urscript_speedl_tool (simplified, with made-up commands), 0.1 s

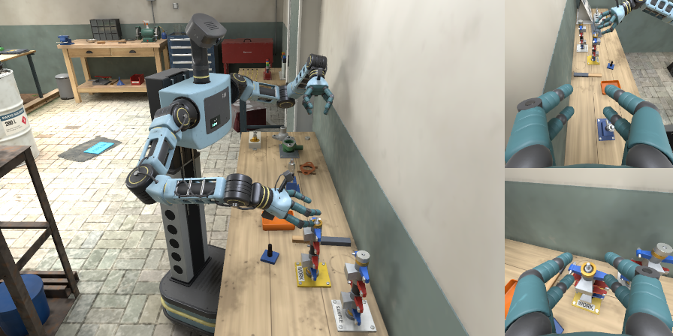R 146 553 792, 85 47 23, 26 -1 -96, 43, tips 19 -30 131, 19 30 131, -19 30 131, -19 -30 131. L 245 418 1279, -6 62 -78, -100 0 7, 43, tips 19 29 131, 19 -30 131, -19 -30 131, -19 30 131. Base. Camera 800, -1 46 89, 100 1 0

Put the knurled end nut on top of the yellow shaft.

right: speedl(in_tool([-0.010, 0.000, -0.040, 0.00, 0.00, 0.00]), a=5)
right: rq_move(155)
right: set_thumb([0.000, 0.000, 0.000])
right: set_index([0.000, 0.000, 0.000])
right: set_middle([0.000, 0.000, 0.000])
right: set_ring([0.000, 0.000, 0.000])
left: speedl(in_tool([0.000, 0.000, 0.000, 0.00, 0.00, 0.00]), a=5)
left: rq_move(157)
left: set_thumb([0.000, 0.000, 0.000])
left: set_index([0.000, 0.000, 0.000])
left: set_middle([0.000, 0.000, 0.000])
left: set_ring([0.000, 0.000, 0.000])
set_base([0.000, 0.000, 0.00])
